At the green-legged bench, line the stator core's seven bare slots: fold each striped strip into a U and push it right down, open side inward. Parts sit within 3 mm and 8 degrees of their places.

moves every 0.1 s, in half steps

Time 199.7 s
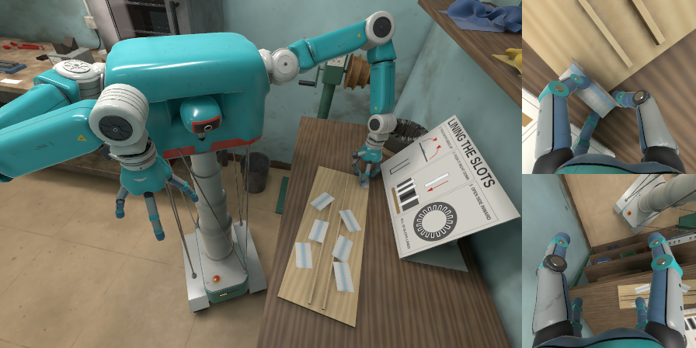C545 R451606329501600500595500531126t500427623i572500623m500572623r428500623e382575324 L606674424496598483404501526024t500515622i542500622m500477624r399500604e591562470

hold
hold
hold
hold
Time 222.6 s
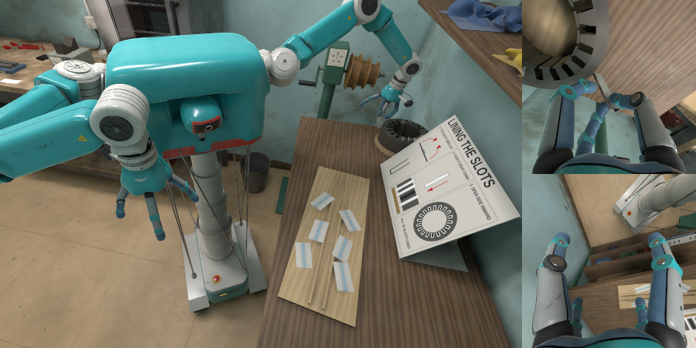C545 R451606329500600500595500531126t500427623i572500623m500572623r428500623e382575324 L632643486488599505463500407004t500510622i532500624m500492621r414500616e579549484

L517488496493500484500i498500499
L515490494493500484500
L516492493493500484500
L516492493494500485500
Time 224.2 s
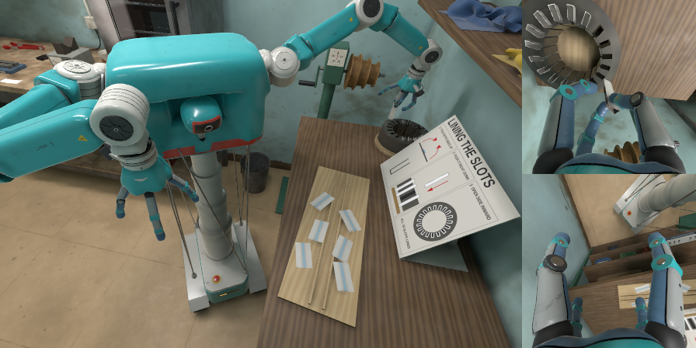C545 R451606329501600500595500531126t500427623i572500623m500572623r428500623e382575324 L646632485493599509425501434004t500510622i530500623m500492621r414500616e581551482

L529500503508534506500
L527500505508534506500
L529500503509536505500
L529502503509536505500
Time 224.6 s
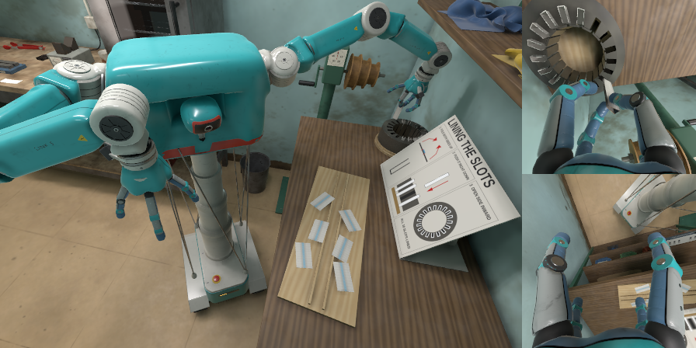C545 R451606329501600500595500531126t500427623i572500623m500572623r428500623e382575324 L652632486492598516410500456004t500510622i530500623m500492621r414500616e586557477

L529502503510534503500
L529502503510534503500
L529502503510534503500
L526502503510532503500
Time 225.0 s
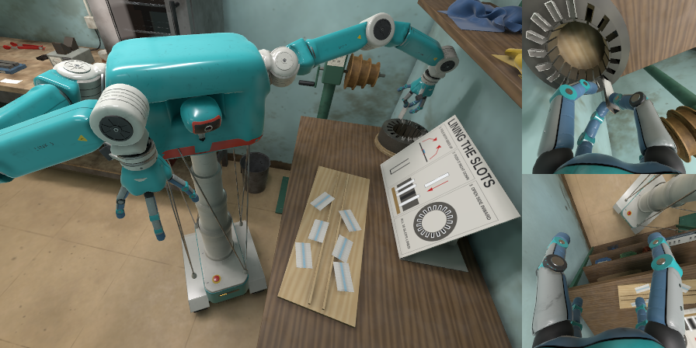C545 R451606329501600500595500531126t500427623i572500623m500572623r428500623e382575324 L658633487495597526402500480004t500510622i530500623m500492621r414500616e590562471

L516500503507520501500
hold
hold
hold
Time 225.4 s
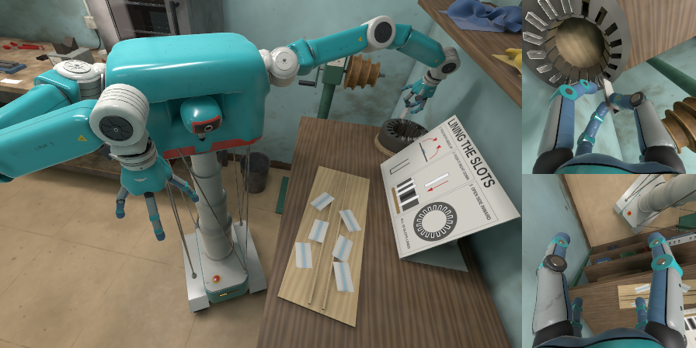C545 R451606329501600500595500531126t500427623i572500623m500572623r428500623e382575324 L659633487497596528401501486004t500510622i530500623m500492621r414500616e591564470

hold
L500502497509500502500
L499506494516500506500
L499510492520500507500
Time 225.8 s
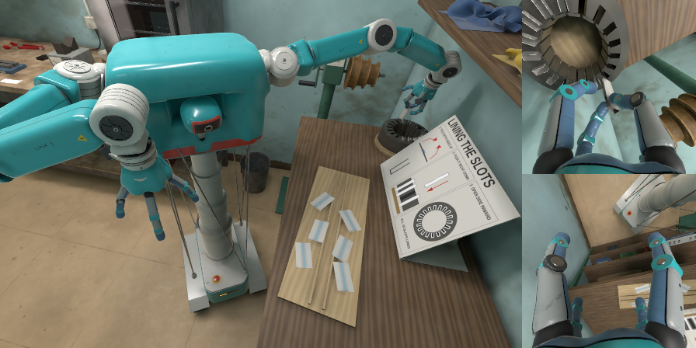C545 R451606329501600500595500531126t500427623i572500623m500572623r428500623e382575324 L659634486494593535401499485004t500510622i530500623m500492621r414500616e592565468

L501510493522500505500
L499510494520500504500
L499508494519500505500
L500510497
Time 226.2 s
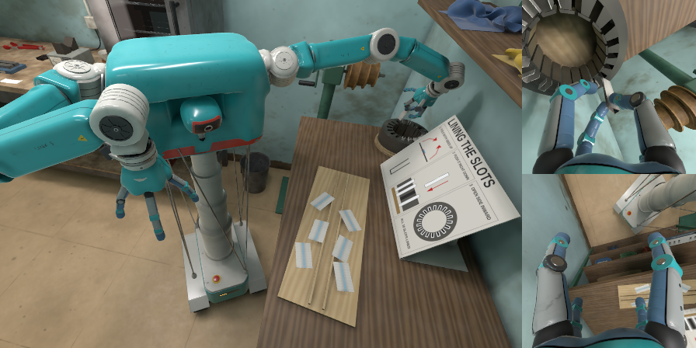C545 R451606329501600500595500531126t500427623i572500623m500572623r428500623e382575324 L659636485491588547401498485004t500510622i530500623m500492621r414500616e594570463

L498510499504500501500
L499508502
L499506502
L500506500500498500500
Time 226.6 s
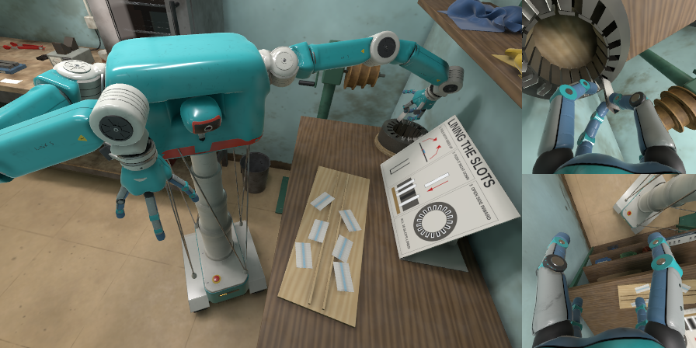C545 R451606329501600500595500531126t500427623i572500623m500572623r428500623e382575324 L659639485491587549401498485004t500510622i530500623m500492621r414500616e595572462

L501504498498496499500
L500502500495492496500
L500498503491490495500
L499498507488490495500
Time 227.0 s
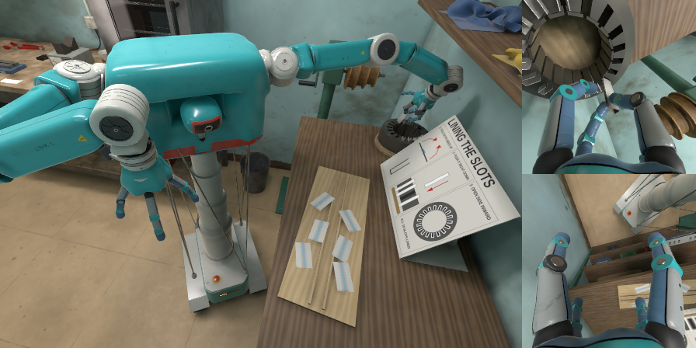C545 R451606329500600500595500531126t500427623i572500623m500572623r428500623e382575324 L659640485490589545402499479004t500510622i530500623m500492621r414500616e595573462

L500500510485492496500
L500500510487496497500
L500500510490500497500
L498500506493500499500
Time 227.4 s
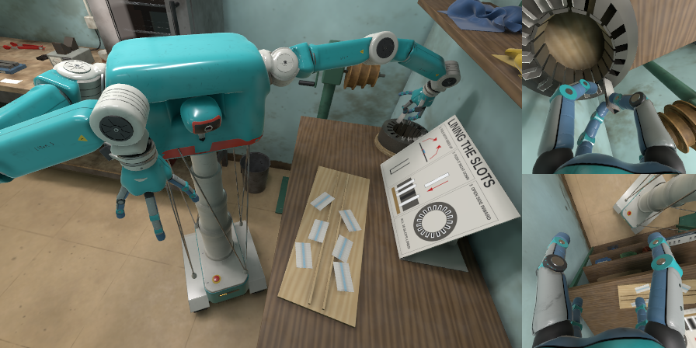C545 R451606329500600500595500531126t500427623i572500623m500572623r428500623e382575324 L660640486491592537403500477004t500510622i530500623m500492621r414500616e594572464

hold
hold
hold
L500498500
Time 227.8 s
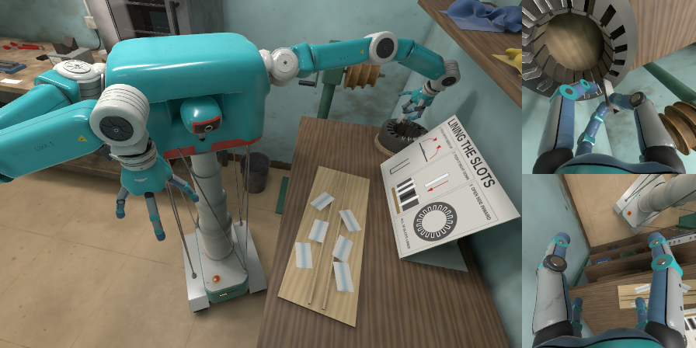C545 R451606329500600500595500531126t500427623i572500623m500572623r428500623e382575324 L659640486491593536403499477004t500510622i530500623m500492621r414500616e594572464

L499498502500506500500
L496498502500514503500
L494498501499516504500
L497500500
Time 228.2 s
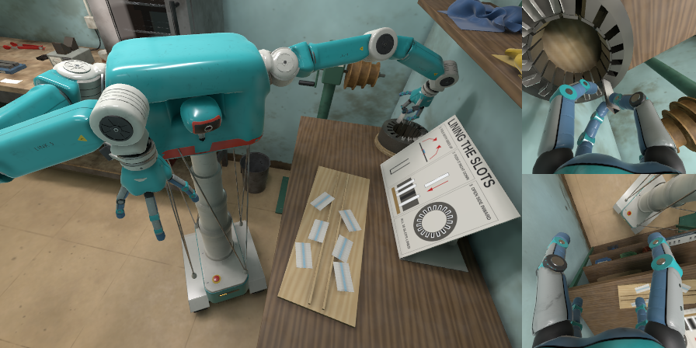C545 R451606329500600500595500531126t500427623i572500623m500572623r428500623e382575324 L659641486492593536401497485004t500510622i530500623m500492621r414500616e594570465

L499502502
L499504502
L499502502
L499500502
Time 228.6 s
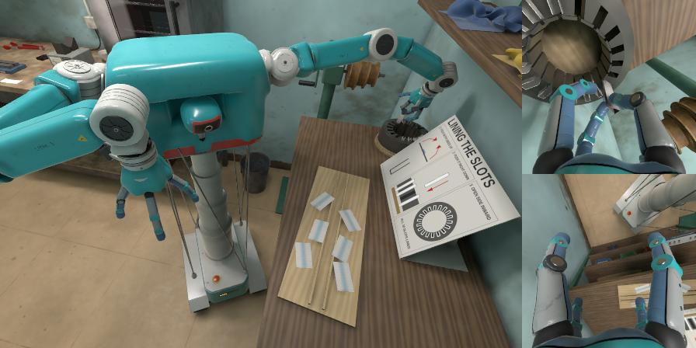C545 R451606329500600500595500531126t500427623i572500623m500572623r428500623e382575324 L659642486492593536401497485004t500510622i530500623m500492621r414500616e594570465

hold
hold
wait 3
Le498502509
hold
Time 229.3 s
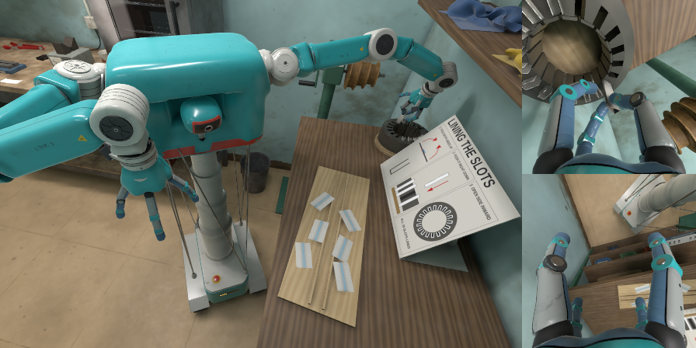C545 R451606329500600500595500531126t500427623i572500623m500572623r428500623e382575324 L659642486492593536401497485004t500510622i530500623m500492621r414500616e594571466

L500498503
Le496506507
hold
Le495506512
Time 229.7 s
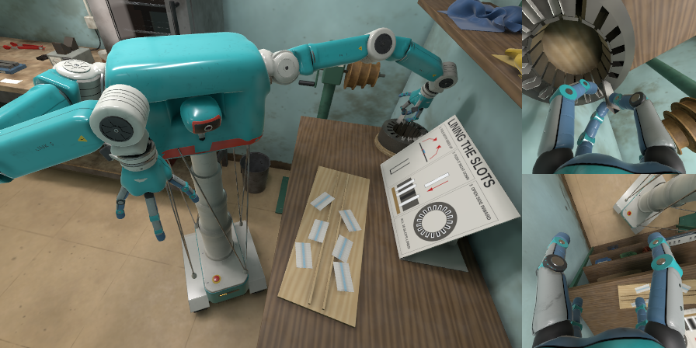C545 R451607329500600500595500531126t500427623i572500623m500572623r428500623e382575324 L659642486492593537401497485004t500510622i530500623m500492621r414500616e594571468

hold
Le497508510
hold
Le497508510
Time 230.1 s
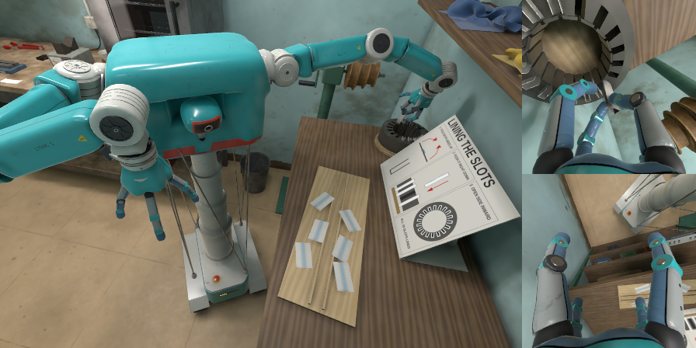C545 R451606329500600500595500531126t500427623i572500623m500572623r428500623e382575324 L659642486492593537401497485004t500510622i530500623m500492621r414500616e593573469

hold
Le497508510
L501498498
Le497512510
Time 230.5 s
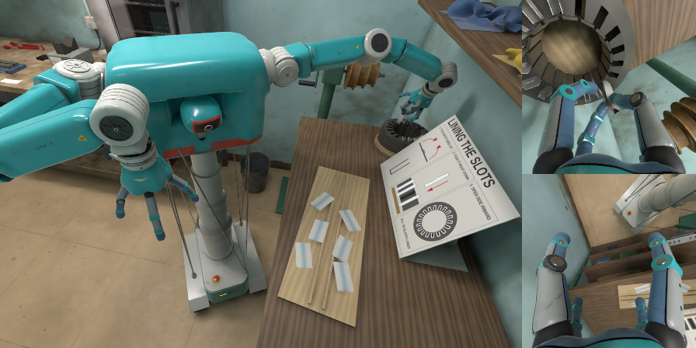C545 R451606329500600500595500531126t500427623i572500623m500572623r428500623e382575324 L659642486492593537401497485004t500510622i530500623m500492621r414500616e593574471

L501498498498502499500
Le496510515
hold
Le497518513
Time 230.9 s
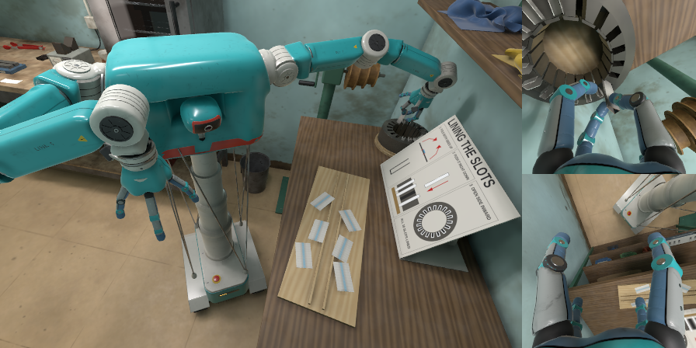C545 R451607329500600500595500531126t500427623i572500623m500572623r428500623e382575324 L659642486492593536401497486004t500510622i530500623m500492621r414500616e592576474

hold
Le498520512
L500496503498500499500
L498498512491500498500e493504520
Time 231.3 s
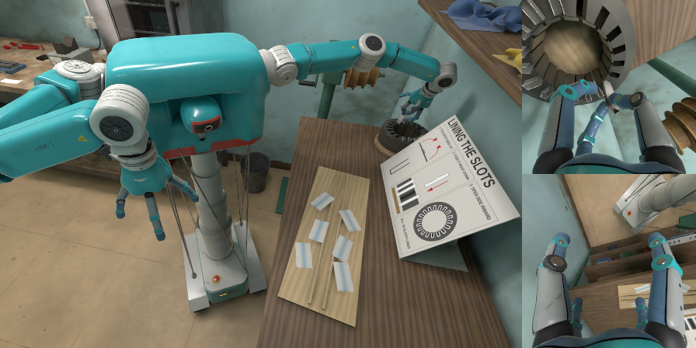C545 R451607329500600500595500531126t500427623i572500623m500572623r428500623e382575324 L659642487492593536401497485004t500510622i530500623m500492621r414500616e592580476

L497498516483500496500e491496529
L496502517478500498500e488496527
L497506516478500498500
L498510512484500497500
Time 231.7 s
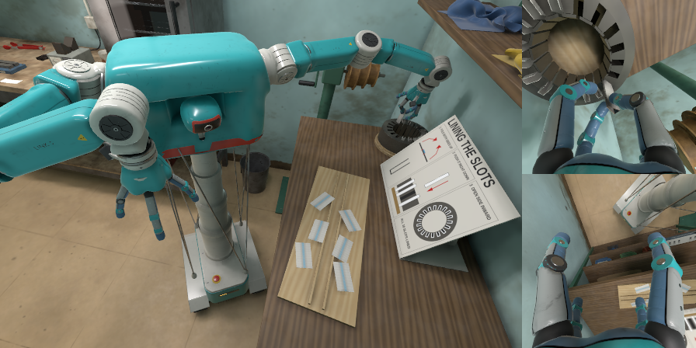C545 R451606329500600500595500531126t500427623i572500623m500572623r428500623e382575324 L658642489494597524401497486004t500510622i530500623m500492621r414500616e590579481

L499514507490500497500
L499514502496500499500
L499514502
L500508500
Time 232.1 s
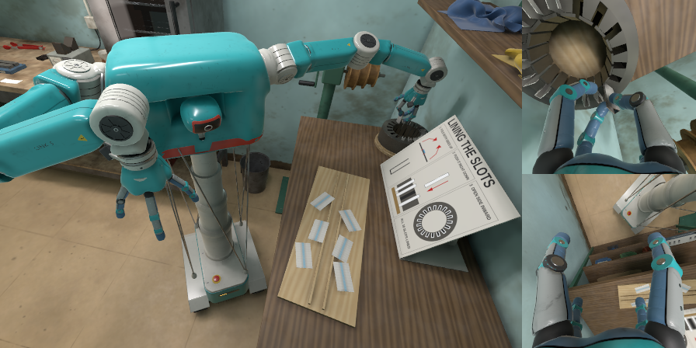C545 R451606329500600500595500531126t500427623i572500623m500572623r428500623e382575324 L658646490495598518401498486004t500510622i530500623m500492621r414500616e589581483

hold
L499498502
hold
hold
L500498503
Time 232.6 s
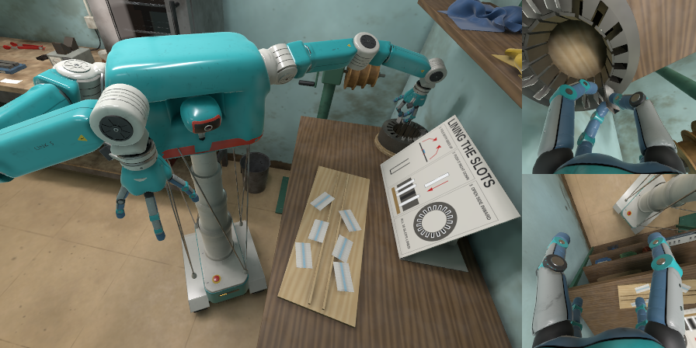C545 R451606329500600500595500531126t500427623i572500623m500572623r428500623e382575324 L658647490495598518401498486004t500510622i530500623m500492621r414500616e589581483

L499498504
L498498506
hold
hold
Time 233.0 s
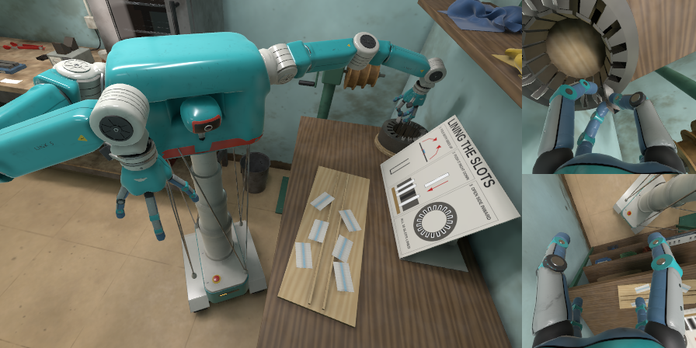C545 R451606329500600500595500531126t500427623i572500623m500572623r428500623e382575324 L658647491495598518401498486004t500510622i530500623m500492621r414500616e589581483

hold
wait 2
Le498512506
Le497522510
L502498501e496524507
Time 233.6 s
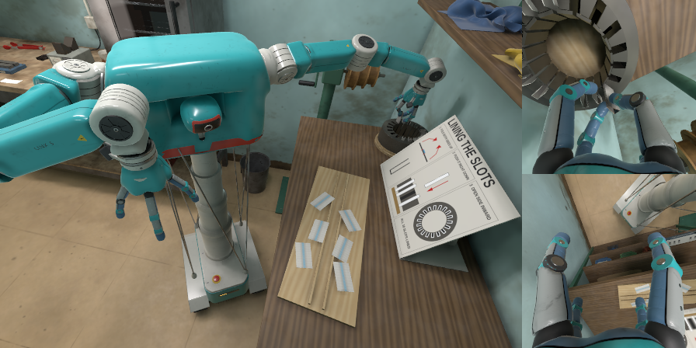C545 R451606329501600500595500531126t500427623i572500623m500572623r428500623e382575324 L658647491495598518401498486004t500510622i530500623m500492621r414500616e589583484

Re498504499 L502496501e497522503
Le499518502
hold
hold
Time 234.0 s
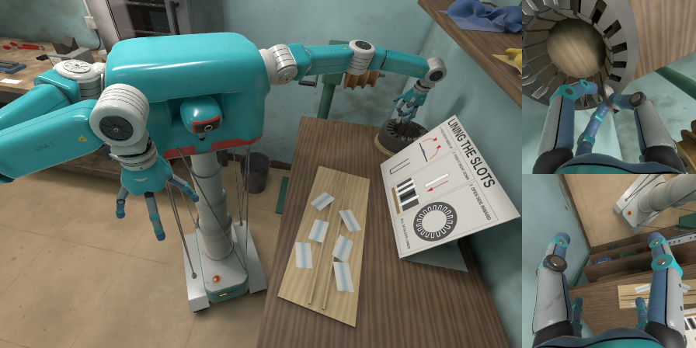C545 R451607329500600500595500531126t500427623i572500623m500572623r428500623e382576324 L658647491495598518401498486004t500510622i530500623m500492621r414500616e589587485

hold
hold
Lt500505501i526500503m500493502r492500494
Lt500506502i560500490m500492503
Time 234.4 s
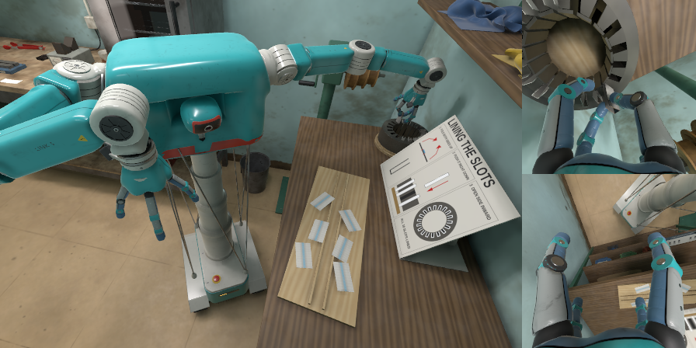C545 R451606329500600500595500531126t500427623i572500623m500572623r428500623e382576324 L658646491495598518401498486009t500512622i544500627m500489622r410500613e589587485

Lt500504502i556500487m500494502
Lt500501501i535500486m500498501r496500498
L499496502
L499486502i509500493r498500498
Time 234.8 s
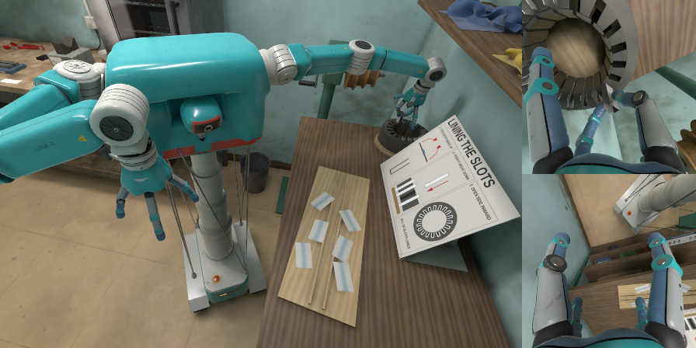C545 R451606329500600500595500531126t500427623i572500623m500572623r428500623e382576324 L658646491495598518401498486016t500515624i590500613m500486624r405500609e589587485

L500478500r499500499
L500474500i505500496
L499476502498500499500
L502484507497502487500
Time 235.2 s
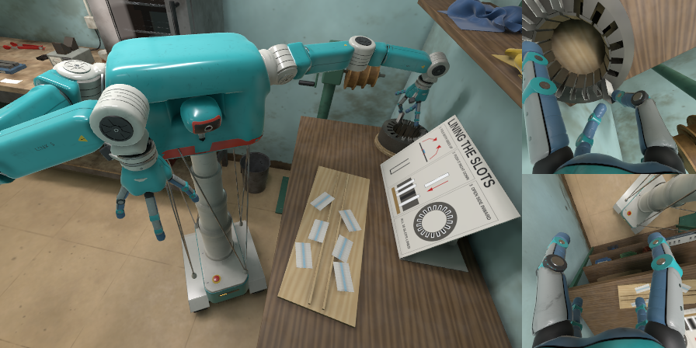C545 R451606329500600500595500531126t500427623i572500623m500572623r428500623e382576324 L658641491497598517401499486015t500514624i596500608m500486624r404500608e588584486

L507490514498502475500
L507492516496502471500
L508490512495502472500e467504556
L506492508497502482500
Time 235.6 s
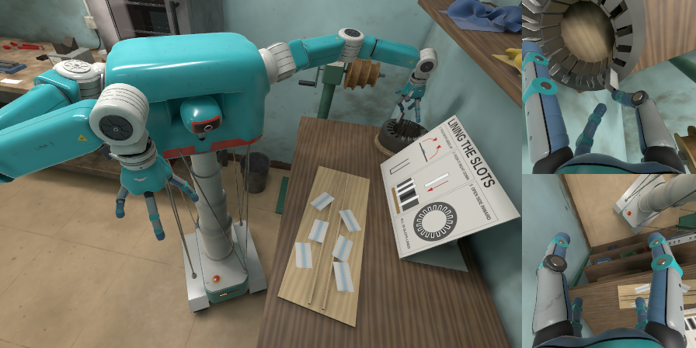C545 R451606329500600500595500531126t500427623i572500623m500572623r428500623e382576324 L660640494517597515403519487015t500514624i596500608m500486624r404500608e581581498

L503496503499500492500
hold
hold
hold
L502498501
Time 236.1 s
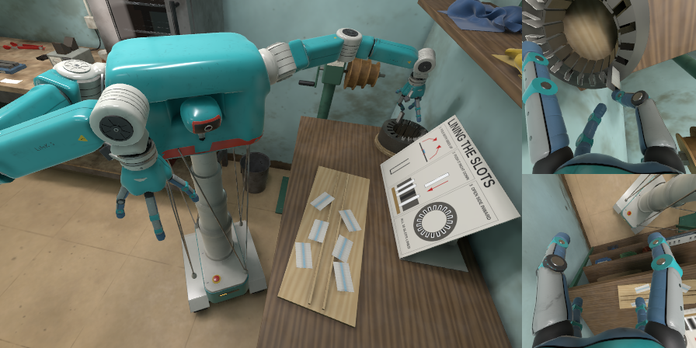C545 R451606329500600500595500531126t500427623i572500623m500572623r428500623e382576324 L661640494518597515403520487015t500514624i596500608m500486624r404500608e580582500

L504498501e504510495
Re500500500 L504504501e504518495
L502514501e503522497
L500520500
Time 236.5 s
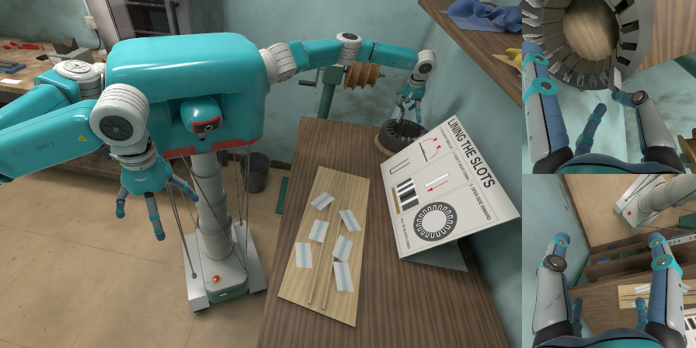C545 R451606329500600500595500531126t500427623i572500623m500572623r428500623e382575324 L661642494518597515403520487015t500514624i596500608m500486624r404500608e581585499

L500524500
L500526500
L499526502
L499524502
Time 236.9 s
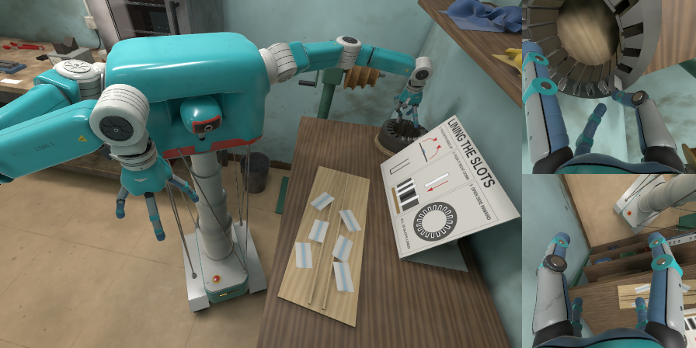C545 R451606329500600500595500531126t500427623i572500623m500572623r428500623e382575324 L662648494518597515403520487015t500514624i596500608m500486624r404500608e581588498

L499520502
L499514502
L499508502
L500504503
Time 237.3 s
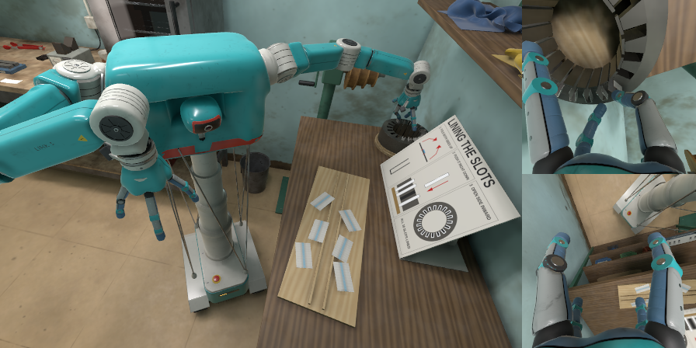C545 R451606329500600500595500531126t500427623i572500623m500572623r428500623e382575324 L661651494518597515403520487015t500514624i596500608m500486624r404500608e581589498

L501500506
L501498506t500499499
hold
L499490504
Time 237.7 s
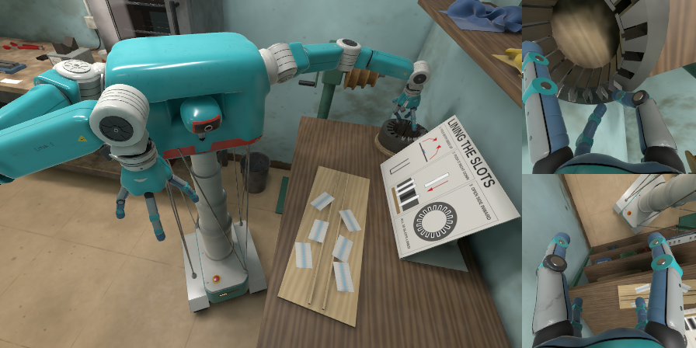C545 R451607329500600500595500531126t500427623i572500623m500572623r428500623e382575324 L662651494518597515403520487016t500515623i596500608m500486624r404500608e581590498

L499480502
L498474496
L500472490
L502472488
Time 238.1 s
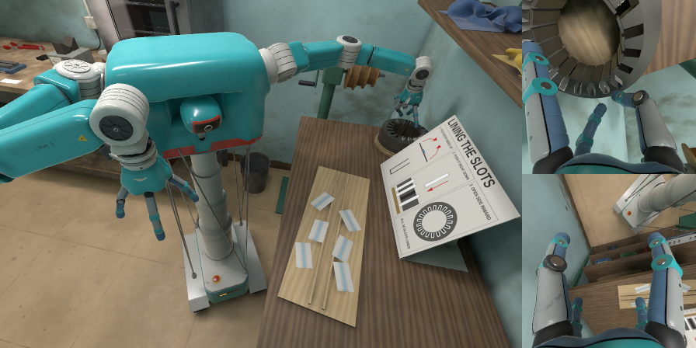C545 R451606329500600500595500531126t500427623i572500623m500572623r428500623e382575324 L662646493518597515403520487015t500514623i596500608m500486624r404500608e581587498

L503470487
L503464481
L504460477
L503472484
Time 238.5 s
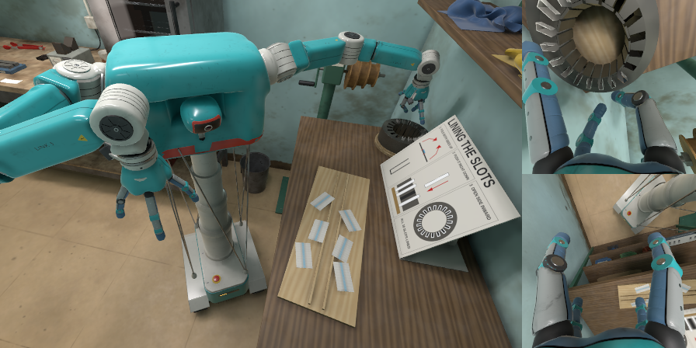C545 R451606329500600500595500531126t500427623i572500623m500572623r428500623e382575324 L662639489519597515403520487015t500514623i596500608m500486624r404500608e582583497

hold
L499498502
hold
hold
hold
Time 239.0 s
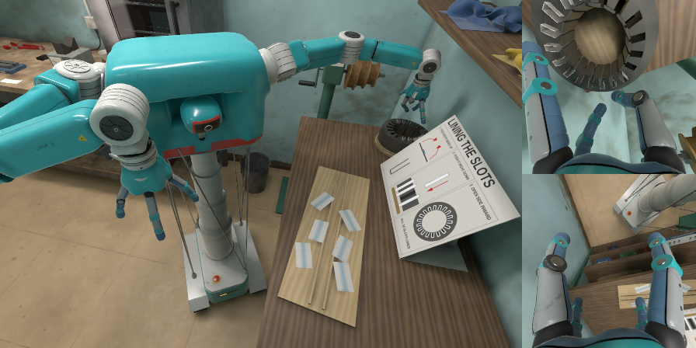C545 R451606329500600500595500531126t500427623i572500623m500572623r428500623e382575324 L662638488518597515403520487015t500514623i596500608m500486624r404500608e582583497

L498512509
L494524516
L492528519499498502500
L493528518
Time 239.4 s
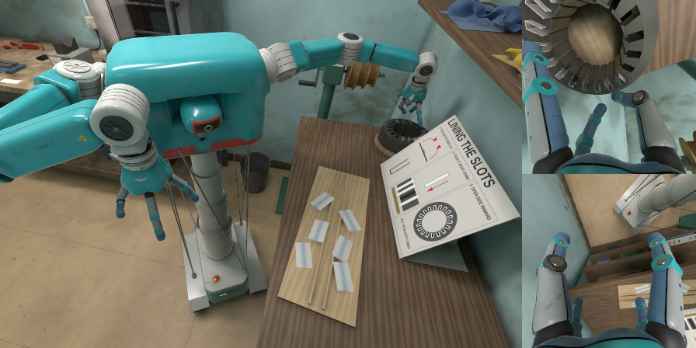C545 R451606329500600500595500531126t500427623i572500623m500572623r428500623e382575324 L661643491518597515403520487015t500514623i596500608m500486624r404500608e581585498

L495532519
L496534517
L498528512
L499520504
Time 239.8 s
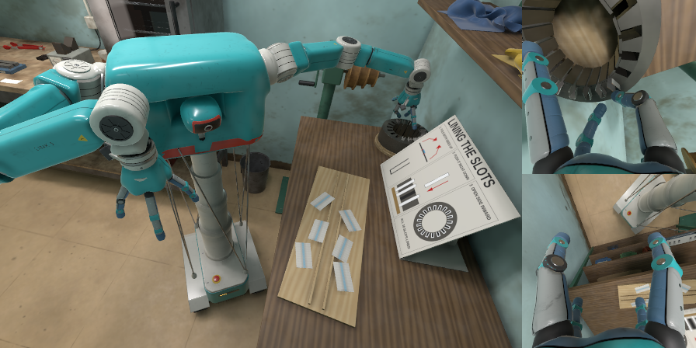C545 R451606329500600500595500531126t500427623i572500623m500572623r428500623e382575324 L661650494517597515403520486015t500514623i596500608m500486624r404500608e580588499

L499512502
L499510502
Lt500501501e500512500
L500502503
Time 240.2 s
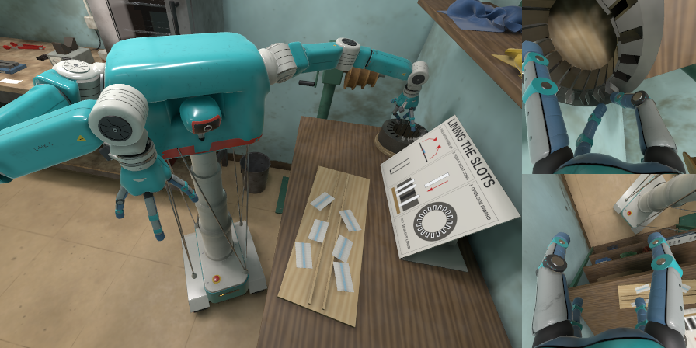C545 R451607329501600500595500531126t500427623i572500623m500572623r428500623e382575324 L660652494518597515403520486012t500511622i596500608m500486624r404500608e580590499

L500492503t500504502
L502482501t500504502
L503464490
L504448480t500499500
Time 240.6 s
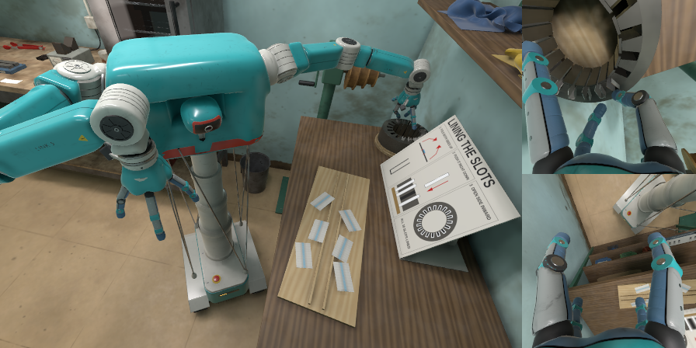C545 R451606329500600500595500531126t500427623i572500623m500572623r428500623e382576324 L661648494518597515403520486016t500515624i596500609m500486624r404500608e580588499

L502446476t500499500
L502456476
L503474484
hold
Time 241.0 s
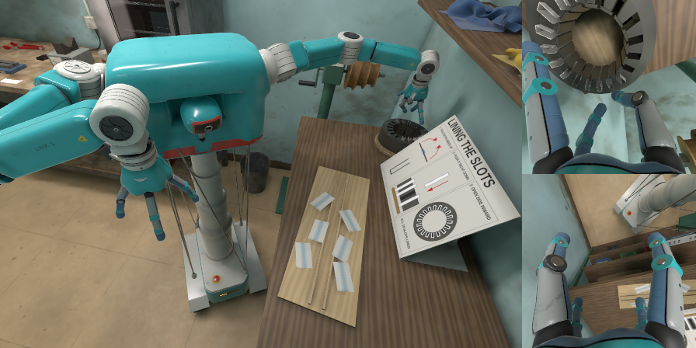C545 R451606329500600500595500531126t500427623i572500623m500572623r428500623e382576324 L661639489518597515403520486015t500514624i596500609m500486624r404500608e582583498

hold
hold
hold
L499496502e497512500
Le499522502
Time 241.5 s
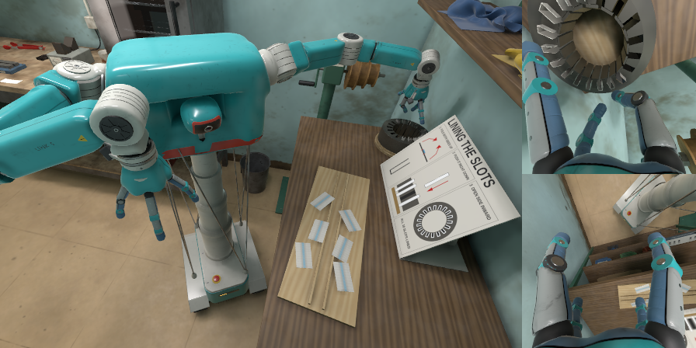C545 R451607329500600500595500531126t500427623i572500623m500572623r428500623e382576324 L661639489518597515403520486015t500514624i596500609m500486624r404500608e582584498

L502498501e500532497
L502498501e502536494
hold
hold
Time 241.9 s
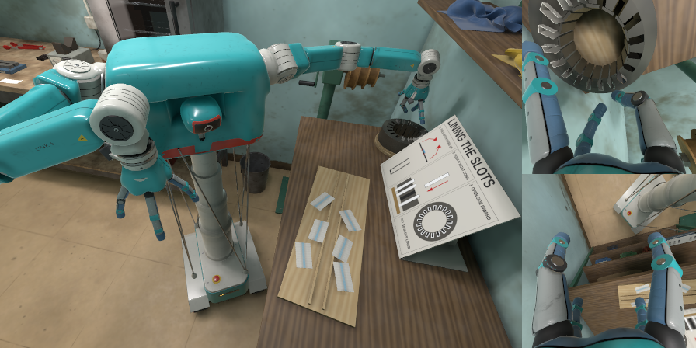C545 R451606329500600500595500531126t500427623i572500623m500572623r428500623e382575324 L662639489517597514403519486015t500514624i596500609m500486624r404500608e582590497

hold
L479494478500504500500t500501500m500499500
L459492453499508502500
L443490437497508503500
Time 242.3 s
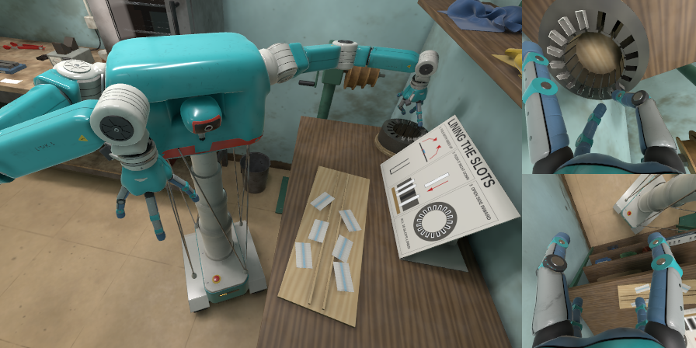C545 R451606329500600500595500531126t500427623i572500623m500572623r428500623e382575324 L657639484517597514402519489016t500515624i596500609m500485624r404500608e579590500

L436492426496510505500e483512520
L433500421496510505500e484518516
L432508420496510505500
L430512421496512505500
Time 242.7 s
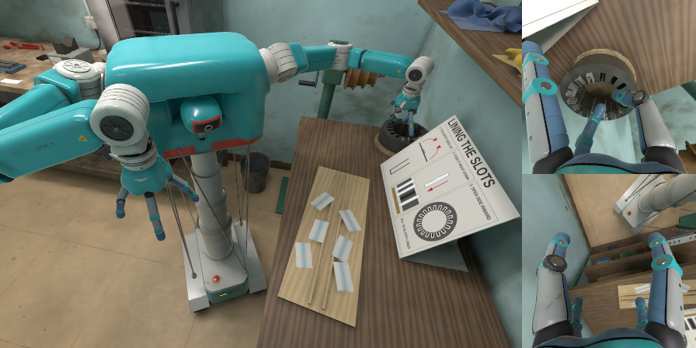C545 R451606329500600500595500531126t500427623i572500623m500572623r428500623e382575324 L642639465516598511401516497017t500515624i596500609m500485624r404500608e576593504

L430516421496512507500
L432518423496512507500
L433520421496510505500
L433522421496510505500
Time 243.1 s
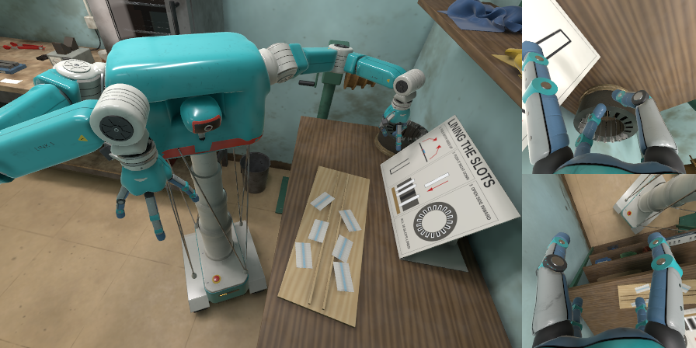C545 R451606329500600500595500531126t500427623i572500623m500572623r428500623e382575324 L627644448513599508401513505017t500515624i596500609m500485624r404500608e577595503

L432522423495512506500
L432524423496512507500e517516473
L432524423498512506500
L435524422498512506500
